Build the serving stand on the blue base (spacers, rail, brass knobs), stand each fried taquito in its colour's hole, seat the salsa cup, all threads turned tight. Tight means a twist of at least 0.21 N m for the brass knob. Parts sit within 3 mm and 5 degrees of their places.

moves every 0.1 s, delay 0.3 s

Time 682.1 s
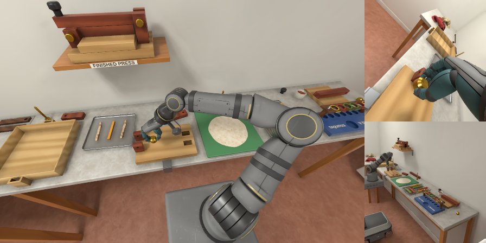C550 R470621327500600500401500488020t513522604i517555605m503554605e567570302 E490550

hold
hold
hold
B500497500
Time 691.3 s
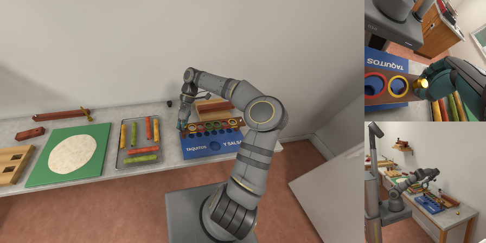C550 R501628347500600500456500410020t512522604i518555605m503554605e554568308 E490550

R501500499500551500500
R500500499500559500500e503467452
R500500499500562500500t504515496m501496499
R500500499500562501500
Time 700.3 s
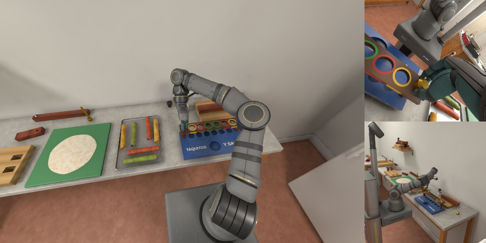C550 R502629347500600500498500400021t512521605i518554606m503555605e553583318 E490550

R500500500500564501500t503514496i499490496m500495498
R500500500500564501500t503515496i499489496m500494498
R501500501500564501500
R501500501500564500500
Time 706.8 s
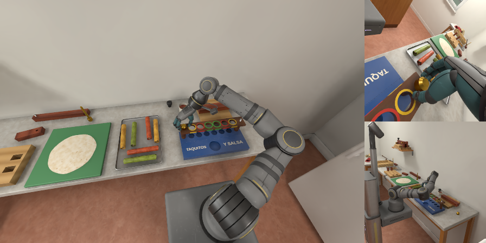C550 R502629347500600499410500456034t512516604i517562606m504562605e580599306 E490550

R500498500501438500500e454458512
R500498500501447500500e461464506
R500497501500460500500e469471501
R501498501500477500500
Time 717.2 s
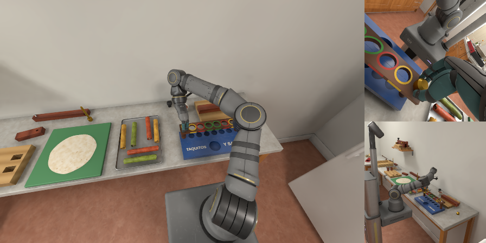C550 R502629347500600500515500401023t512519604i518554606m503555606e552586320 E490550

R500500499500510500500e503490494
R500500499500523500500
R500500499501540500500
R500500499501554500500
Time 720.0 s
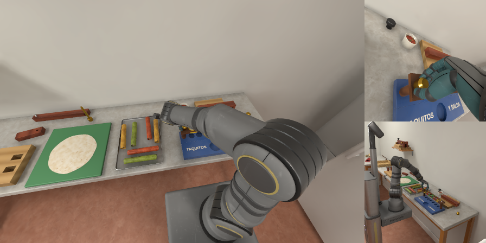C550 R501630347498600500559501581020t514523604i518555605m504555604e532545268 E490550

R501499499500564499500e445534526
R501500499499564500500
R501500498499561500500e474530537
R500499498499552500500
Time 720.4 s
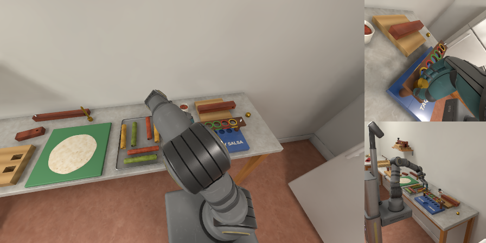C550 R502630348499600501599500513020t514522604i517554605m504554604e506552272 E490550

R500499498499538500500t500511498i500494499m500498500
R499499499499522500500t500503500i500498500m500499500
Rt501499500i500501500m500501500
Rt501499500i500501500
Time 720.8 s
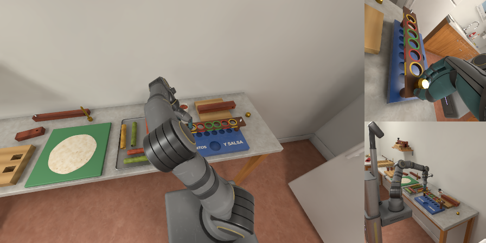C550 R502630347500600501583501445020t513522604i517553605m504554604e494563283 E490550

Rt501498500i500502500m500502500
R500499499499499500500t500498500i500502500m500503500
Rt500496500i499505500m500505500
Rt500497500i500506500
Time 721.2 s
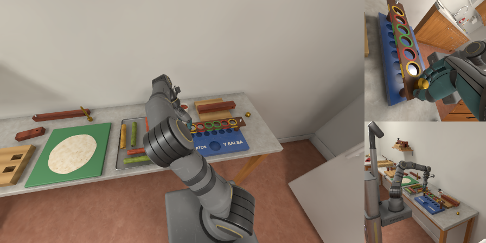C550 R502630347500600501575500434023t513520605i518555605m504556605e493566287 E490550

Rm500503500
hold
Rm500501500
hold
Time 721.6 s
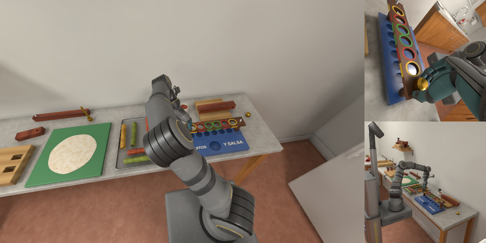C550 R502630347500600500576500435032t513516605i517561605m504561605e493566287 E490550

hold
R500500501500498500500
R501500501500490500500t500501500
R501500500500478500500e505490487
R501499500500461500500
R501500500500448500500e517474468
R501499500500441500500
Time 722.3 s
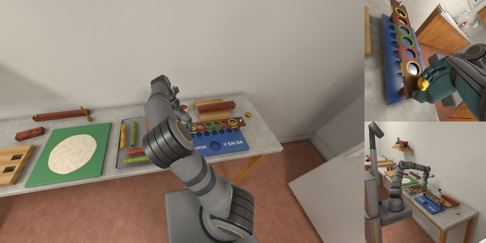C550 R502630347500600500580500440033t513516605i518562605m504562605e493566286 E490550

R501500500500439500500e538468467
R501500500500439500500
R500500501500439500500
R501500501500439500500
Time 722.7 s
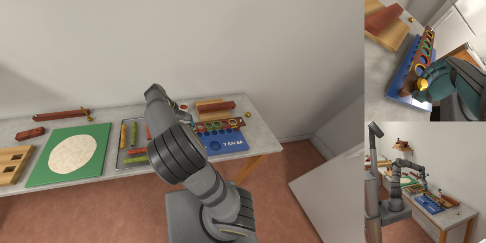C550 R502630347500600500600500499033t513517605i518562605m504562605e498558276 E490550

R501500501500439500500e590485503
R501501501500438501500
R500500501500438501500e591507507
R500499501500438501500
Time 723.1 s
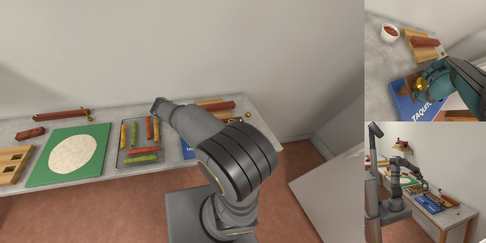C550 R502630347500600500573500569033t513517605i518562605m504562605e518547268 E490550

R500499501500439500500
R501499501500439500500
R501499501500439500500
R501499501500439501500
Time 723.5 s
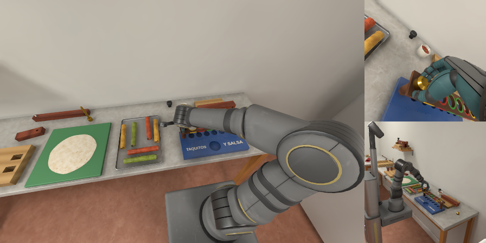C550 R501630347500600499503501600033t513517605i518562605m504562605e551548271 E490550

R501500501500438500500
R500501501500438500500
R499501501500438500500
R499501501500438500500e499560549
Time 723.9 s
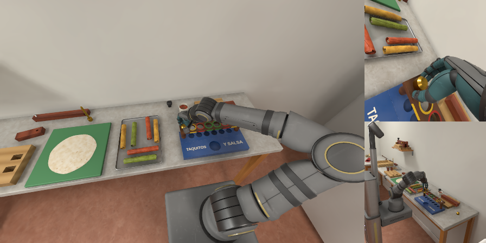C550 R501629347500600500434500575033t513517605i518562605m504562605e578565279 E490550

R500500500500437500500
R500500500500437500500
R500499500500438500500
R500499501500438500500e459514543
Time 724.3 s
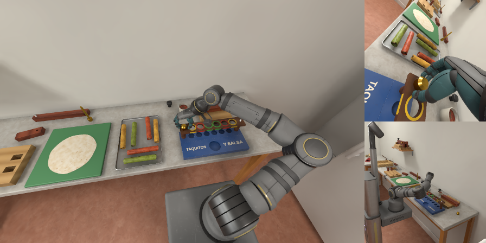C550 R501630347500600500400500508033t513517605i518562605m504562605e587591295 E490550

R500499501500438500500
R500500501500438500500e454486529
R500499500500440499500e455468519
R501498500501450499500e462463510
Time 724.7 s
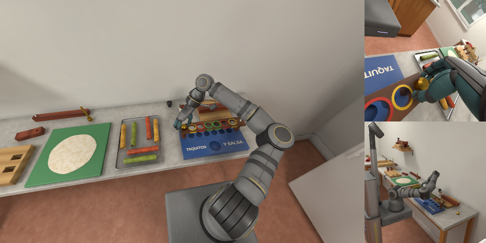C550 R501630347500600500424500436033t513517605i518562605m504562605e576600311 E490550

R500498501501461500500t499499500e470471505
R501499501501477500500
hold
hold
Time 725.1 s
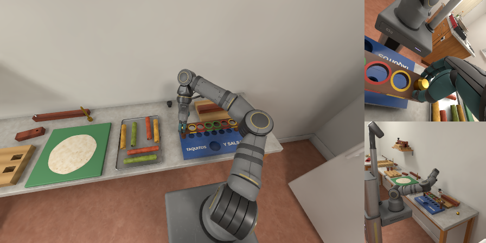C550 R502630347500600499483499401033t513517605i518562605m504562605e560594320 E490550

Rt500503500i500497500m500498500
Rt500506500i500495500m500496500
Ri500495500m500496500
Rt500505500i500495500m500496500
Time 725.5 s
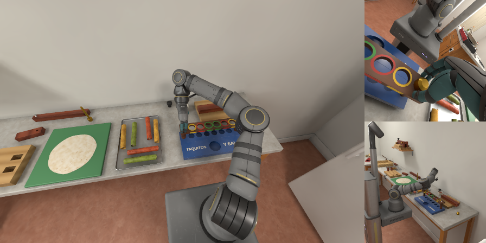C550 R501630347500600500497500400033t513516605i518562605m504562605e556590320 E490550

Rt500505500i500495500m500496500
Rt500500499i500499500m500496501
Rt500504499i500497499m500499500
Rt501512497i500492498m500498499
Rt501519494i499488496m500496497
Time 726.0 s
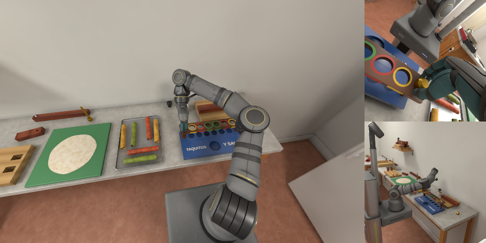C550 R501630347500600500497500400022t513522605i518557606m504557605e556589320 E490550

Rt502520494i499488496m500494497
R500499500500502500500i499487496
R500499500500511500500e504489494
R500499500500523500500
R500499499500539500500
R500499499500552500500
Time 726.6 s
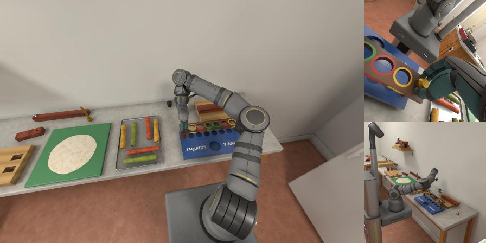C550 R502630347500600500496500400020t513524604i518555605m503556605e556590320 E490550

R500499500500559500500
R499499500500561501500
R499499500500562501500
R499500500500562501500
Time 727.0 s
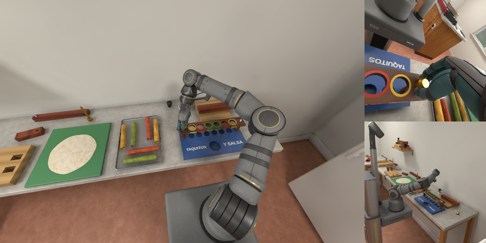C550 R501630347501600500448501415020t513524604i518555605m503556605e563585315 E490550

R499500501500562500500
R500499501500562500500
R500499501501562500500
R500499501501562501500
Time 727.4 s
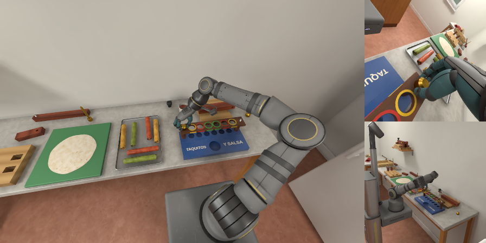C550 R501630347500600500403500475020t513524604i518555605m503556605e575576299 E490550

R500498502501562501500e447451445
R500499502500561500500e434458450
R501500502500556500500e435470461
R501501501500550500500e445482473
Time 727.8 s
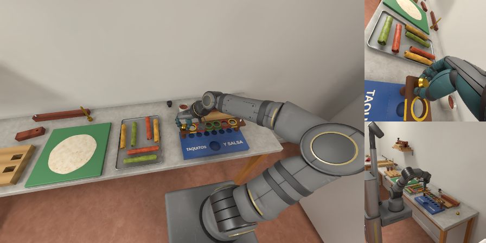C550 R501630347500600500413500550019t513524604i518555605m503556605e570559279 E490550

R501501501500545500500
R501501501500544500500t500518494m500493498
R501500502501544499500
R502500502501547499500
